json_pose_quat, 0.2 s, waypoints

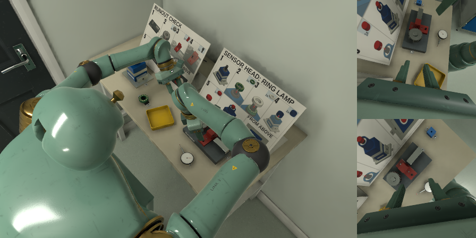R 471 12 1006, 21 -18 -96, -65 -76 0, 61. L 548 209 993, -6 -57 -82, -99 10 0, 35. Base. Camera 33 -311 1827, 41 41 -81, 71 -70 0
{"right": {"position": [0.471, 0.012, 1.006], "rotation": [0.049, 0.928, -0.345, 0.133], "gripper": 0.061}, "left": {"position": [0.548, 0.209, 0.993], "rotation": [0.225, 0.639, -0.708, 0.201], "gripper": 0.035}, "base": [0.000, 0.000, 0.000]}

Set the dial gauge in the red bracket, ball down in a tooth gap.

{"right": {"position": [0.463, 0.009, 1.000], "rotation": [0.043, 0.951, -0.267, 0.148], "gripper": 0.066}, "left": {"rotation": [0.224, 0.639, -0.708, 0.200]}}
